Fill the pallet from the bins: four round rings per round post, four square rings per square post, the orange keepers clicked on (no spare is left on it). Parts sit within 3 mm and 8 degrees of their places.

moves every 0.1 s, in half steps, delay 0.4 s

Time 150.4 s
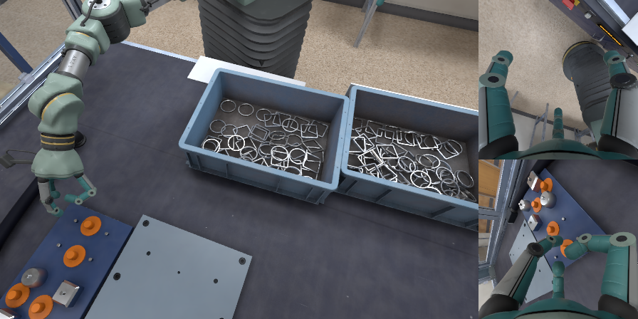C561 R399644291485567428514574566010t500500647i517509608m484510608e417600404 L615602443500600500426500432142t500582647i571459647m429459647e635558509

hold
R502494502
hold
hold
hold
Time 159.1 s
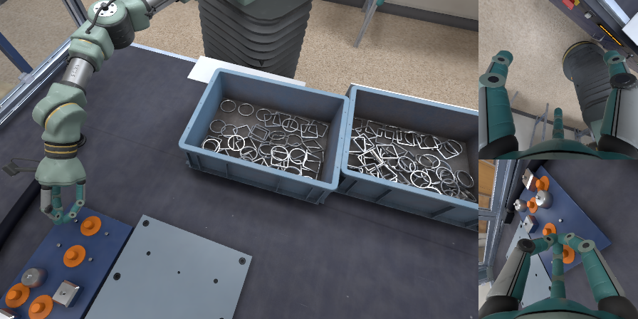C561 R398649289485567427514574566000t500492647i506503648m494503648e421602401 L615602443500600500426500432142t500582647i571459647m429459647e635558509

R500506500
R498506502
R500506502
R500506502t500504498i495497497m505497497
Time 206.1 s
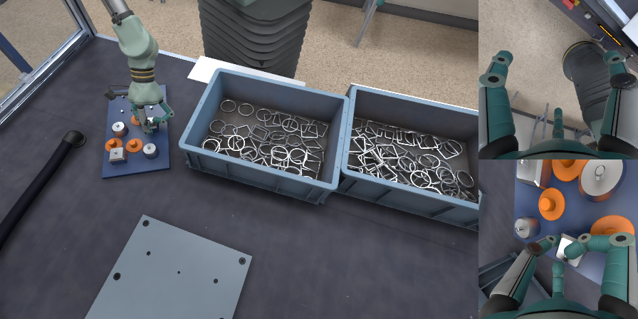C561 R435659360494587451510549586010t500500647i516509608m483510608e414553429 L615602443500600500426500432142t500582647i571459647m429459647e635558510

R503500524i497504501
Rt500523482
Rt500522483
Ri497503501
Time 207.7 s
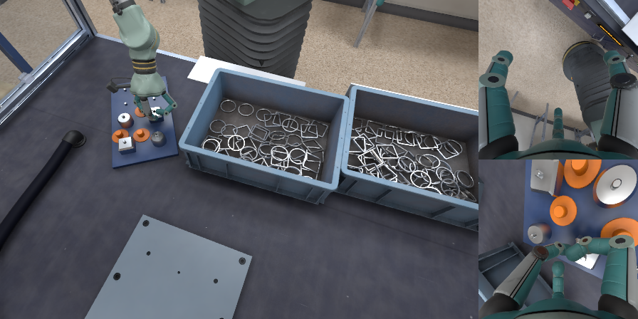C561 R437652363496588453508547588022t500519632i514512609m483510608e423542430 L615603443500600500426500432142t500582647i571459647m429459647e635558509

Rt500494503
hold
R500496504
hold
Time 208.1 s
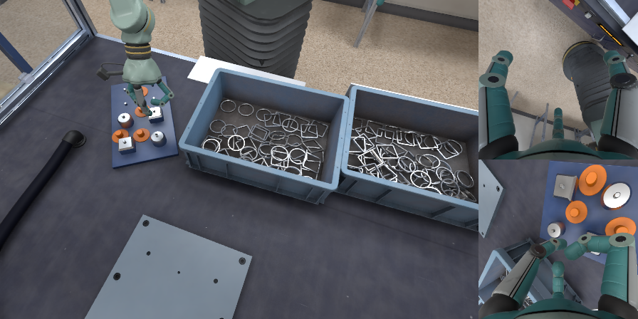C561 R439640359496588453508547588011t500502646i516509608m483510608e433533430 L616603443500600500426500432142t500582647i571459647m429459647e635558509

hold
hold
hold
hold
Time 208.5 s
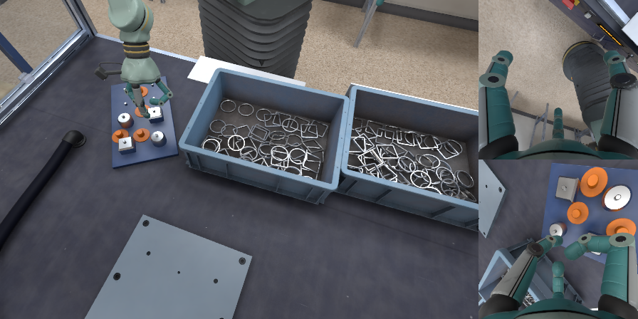C561 R438640360496588453508547588009t500500647i516509608m483510608e434533431 L615602443500600500426500432142t500582647i571459647m429459647e635558509

hold
R500498502
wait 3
R506502492506494500500e513504478
R511508478510490500500e503516470
R517514467514484501500e477538467
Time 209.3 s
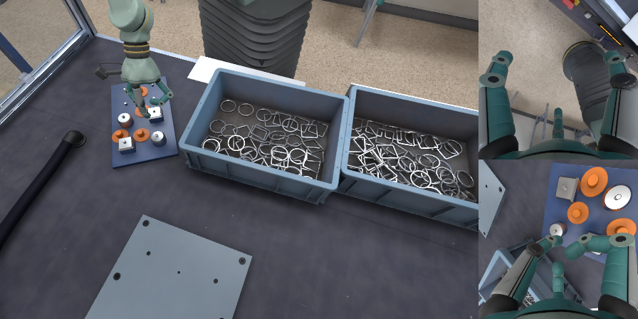C561 R438640359496588453508547588009t500500647i516509608m483510608e433533430 L615602443500600500426500432142t500582647i571459647m429459647e635558509

R524520457518478501500
R528524453522472501500
R528528453524470501500
R525534461522474501500
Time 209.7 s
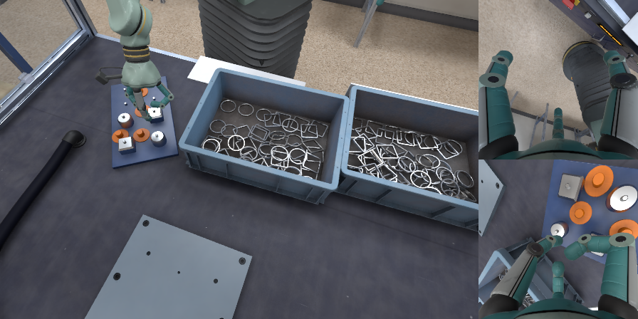C561 R441643355498591459502541591009t500500647i516509608m483510608e433536427 L616603443500600500426500432142t500582647i571459647m429459647e635558509

R521546473514482501500
R513552484
R504544494
R500530502
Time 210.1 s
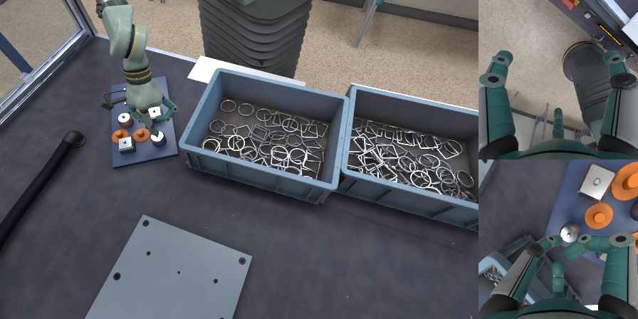C561 R445648347504596472487528595009t500500647i516509608m483510608e425549418 L615602443500600500426500432142t500582647i571459647m429459647e635558509

R496518508
R494510512
R489504514
R489498516
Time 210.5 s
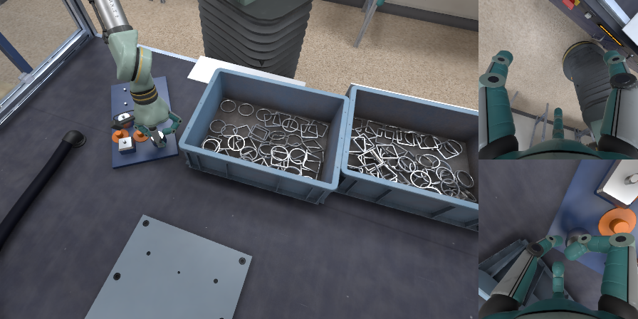C561 R447657345505597475483526595009t500500647i516509608m483510608e425556412 L615603443500600500426500432142t500582647i571459647m429459647e635558509

hold
hold
Rt500505498
Rt500506497
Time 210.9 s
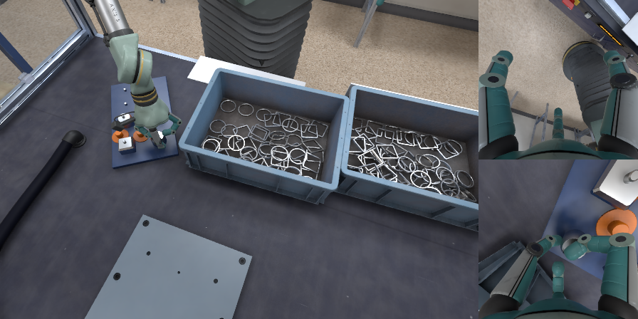C561 R445659347505597474483526595011t500498648i516509608m483510608e424556413 L616602443500600500426500432142t500582647i571459647m429459647e635558509

hold
R494498510t500507496
R485498519t500508496
R475498531t500508495
R464498543t500511494
R458500548t500512494
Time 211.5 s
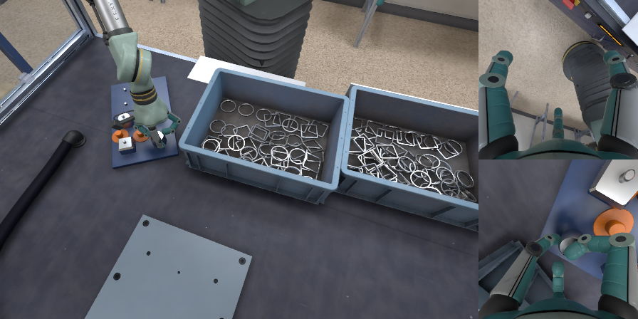C561 R445659347505596474483526595012t500496649i516509608m483510608e424556413 L616603443500600500426500432142t500582647i571459647m429459647e635558509

R454500552t500519491
R452500554
R450502556t500528488
R450502558t500535483
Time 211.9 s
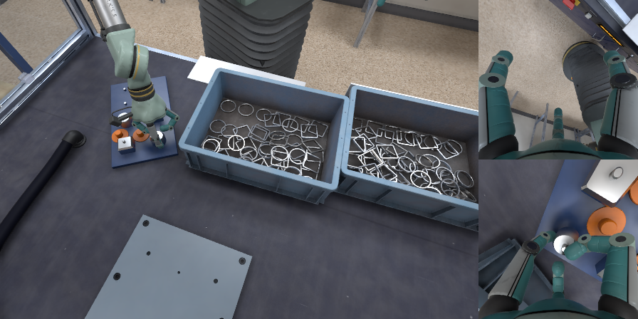C561 R443658351506596473482528594020t500484653i516509608m483510608e422554417 L616603443500600500427500432142t500582647i571459647m429459647e635557510

R452502558t500537482
R454500560t500539479
R456500560t500539479
R456502562t500540476
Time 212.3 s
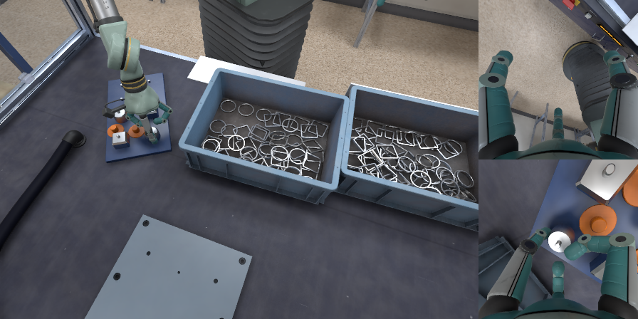C561 R436658357506596472482528594024t500478655i516509608m483510608e419552423 L616603443500600500426500432142t500582647i571459647m429459647e635557510

R458500562t500538478
R460500563t500537476
R460500563t500537475
R458500558
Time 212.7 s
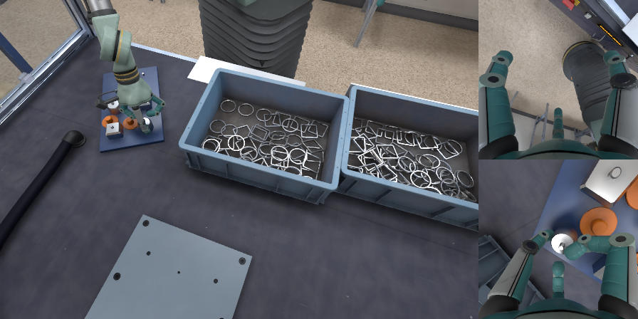C561 R430659365506596472482528594017t500488652i516509608m483510608e416550429 L616603443500600500426500432142t500582647i571459647m429459647e635557510

R454498556t500532475
R450498552t500530476
R446496546t500527477
R445494538t500524478
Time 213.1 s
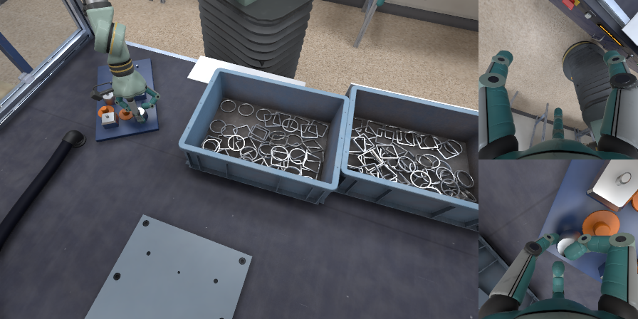C561 R425659372506596473483528594011t500497648i516509608m483510608e414549435 L616603443500600500426500432142t500582647i571459647m429459647e635557510

R443492532
R443492526t500519481
R439492522
R439494520t500515485
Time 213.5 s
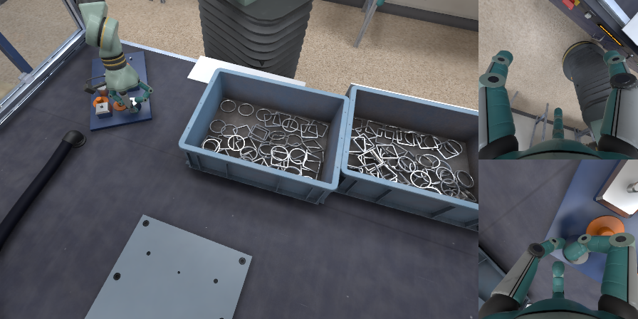C561 R418659378506596473483527595014t500508642i516509608m483510608e410550442 L615603443500600500426500432142t500582647i571459647m429459647e635557510

R441494520t500513487
R447496518t500511490
R449496514t500505496
R446498512t500492508m504502500
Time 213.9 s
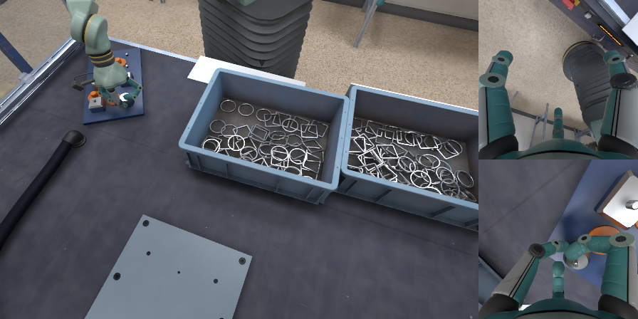C561 R406659381505596474483527595019t500515635i516509608m483510608e406553447 L615602443500600500426500432142t500582647i571459647m429459647e635558509

R442504510t500485514m505504500
R456506502t500484513m503502500
R474498503t500487509m501501500
Rt500491506
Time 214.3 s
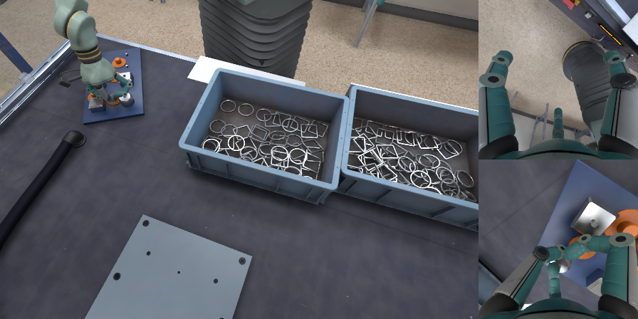C561 R398658383505597475484525595022t500519632i516509608m482508608e403556452 L616603443500600500426500432142t500582647i571459647m429459647e635558509

Rt500492506
Rt500491506
Rt500490506
R496498498t500489507
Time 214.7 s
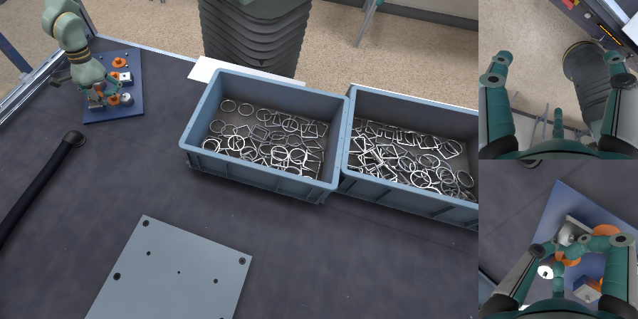C561 R394659384505597475484525595014t500508641i516509608m484510608e401559453 L616603443500600500426500432142t500582647i571459647m429459647e635558509

R506498494t500487507
R518490491t500487506
R522464491t500490504
R522436495t500499501
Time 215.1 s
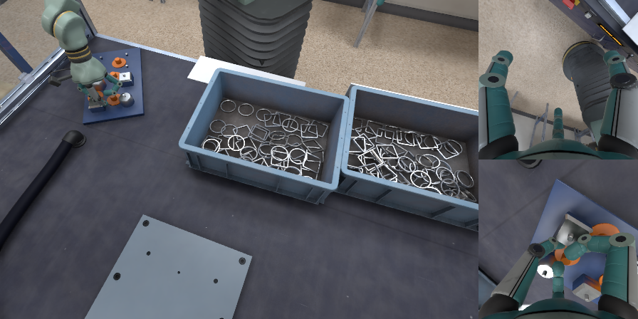C561 R394659384505597475484525595012t500504644i516509608m484509608e401559453 L616602443500600500426500432142t500582647i571459647m429459647e635558509

R520410501t500506497
R518404501t500508497
R514418501t500506497
R508444500
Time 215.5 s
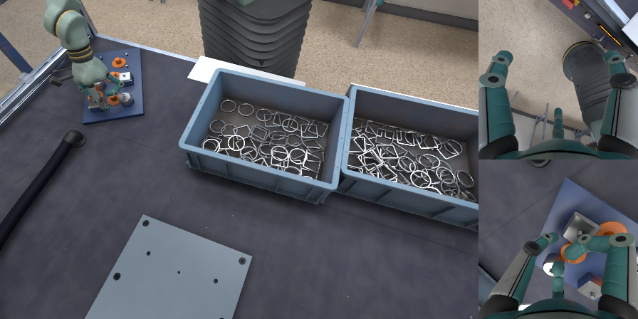C561 R397654382505597475483526595014t500492650i516509608m484509608e404554453 L615602442500600500426500432142t500582647i571459647m429459647e635558509

R504470500
hold
hold
hold
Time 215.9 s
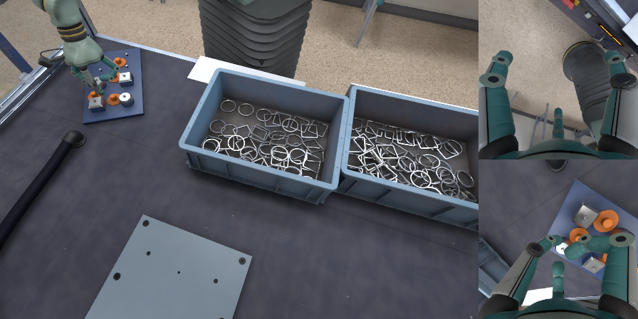C561 R400639381504597475483526595009t500500647i516509608m484509608e408547457 L616602443500600500426500432142t500582647i571459647m429459647e635558509

hold
hold
hold
R512504508
R527512515
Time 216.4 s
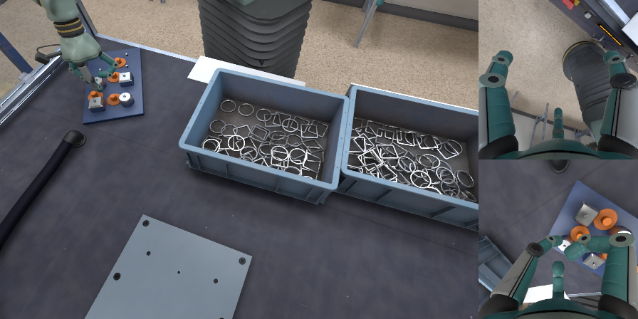C561 R400638381505597475483526595009t500500647i516509608m484509608e408547457 L615602443500600500426500432142t500582647i571459647m429459647e635558509

R551522528e510488502
R567532535e514482499
R573544537
R565556534
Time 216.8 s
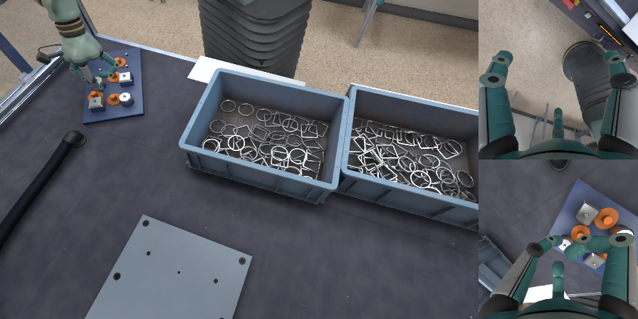C561 R403639382505597475483526595009t500500647i516509608m484509608e409546458 L615602443500600500426500432142t500582647i571459647m429459647e635558509

R545562526
R525560515
R508546508
R500532504
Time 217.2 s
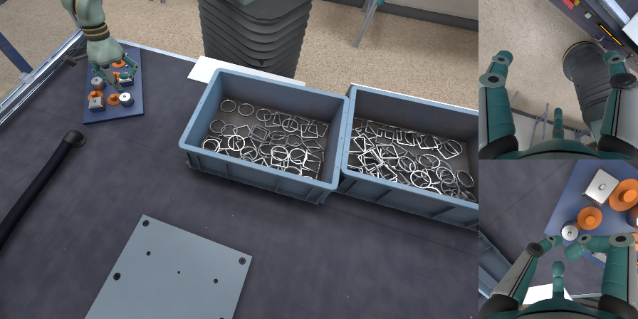C561 R416649389504597475483526595009t500500647i516509608m484509608e412543455 L616602443500600500426500432142t500582647i571459647m429459647e635558509

R496518504
R492510504
R488504504
R486500503
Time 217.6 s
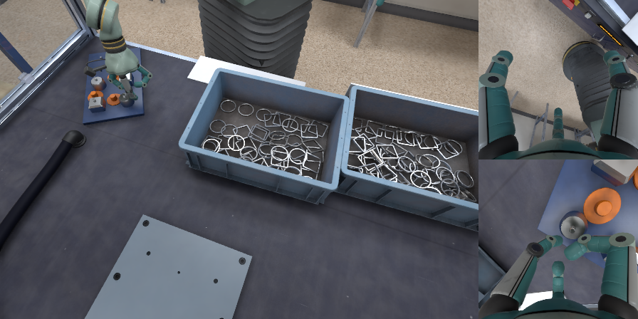C561 R418657390505597475483526595009t500500647i516509608m484509608e412544448 L615603443500600500426500432142t500582647i571459647m429459647e635558509

R490498502
hold
hold
hold
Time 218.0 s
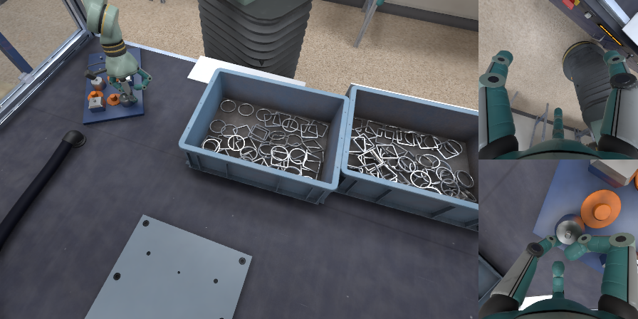C561 R417659390505597475483526595009t500500647i516509608m484509608e411546448 L616602443500600500426500432142t500582647i571459647m429459647e635558509

R480496501
R468496499
R456496498
R450498498
R446498500
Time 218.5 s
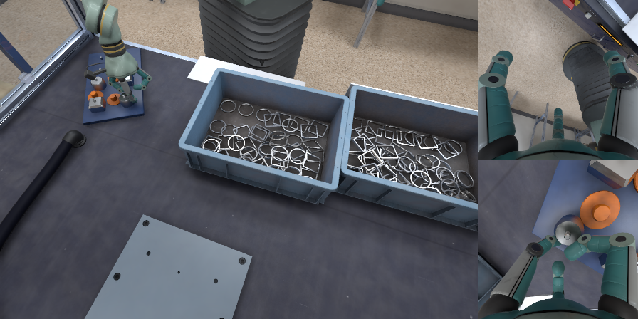C561 R416659390505597475483526595009t500500647i516509608m484509608e411546448 L616603443500600500426500432142t500582647i571459647m429459647e635558509

R446498500t500504498
R444498500t500506497
R444498500
R444498500t500509495
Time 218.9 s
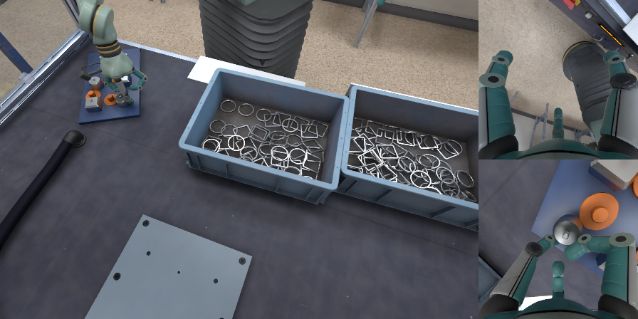C561 R411659389506597475483526595012t500496649i516509608m484509608e407550452 L616603443500600500426500432142t500582647i571459647m429459647e635558509

R442498502t500510495
R444498502t500511494
R444498504t500512494
R444498504t500512493
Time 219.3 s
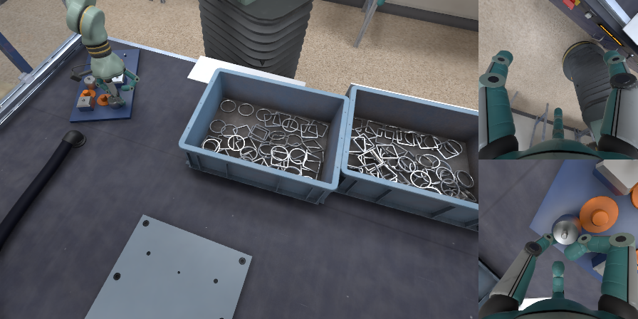C561 R406659388506596474483526595013t500494649i516509608m484509608e404554455 L616603443500600500426500432142t500582647i571459647m429459647e635558509

R448498502t500513493
R468498505t500514492
R496492506t500514492
R512466508t500515492
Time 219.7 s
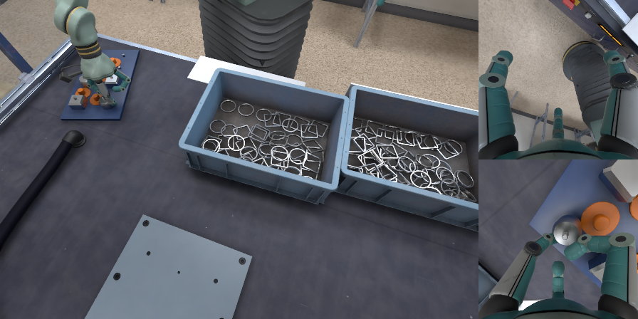C561 R399659388506596474483526595013t500494649i516509608m484509608e402557457 L616603443500600500426500432142t500582647i571459647m429459647e635558509

R522434509t500515491
R532402507t500508495
R542394506t500497502
R540406503t500491506
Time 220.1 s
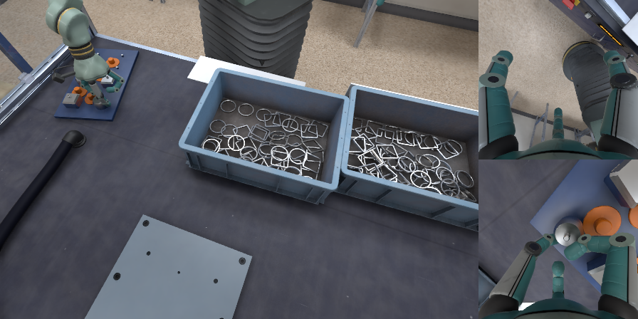C561 R396659387506597475483526595010t500499647i516509608m484509608e402556457 L615602443500600500426500432142t500582647i571459647m429459647e635558509

R530430503t500490506
R516460503
hold
hold
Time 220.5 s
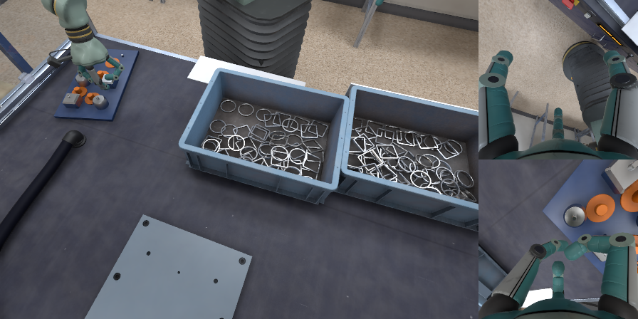C561 R402642388504597474484526595015t500508642i516509608m484509608e409545462 L615602443500600500426500432142t500582647i571459647m429459647e635558509

hold
hold
hold
hold
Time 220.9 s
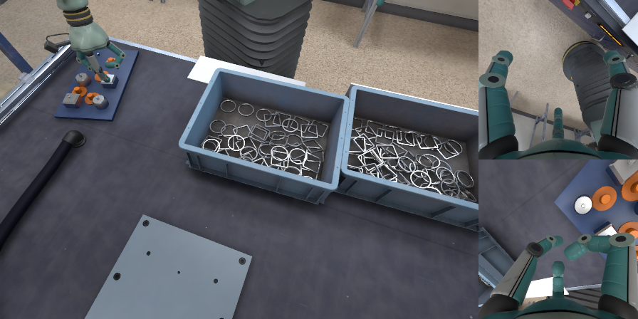C561 R405635388504597475483526595009t500500646i516509608m484509608e411543463 L615602443500600500426500432142t500582647i571459647m429459647e635558509

hold
hold
R500490502e496496500 L500490504e500492498
R500476502e496484500 L500478504e500480498
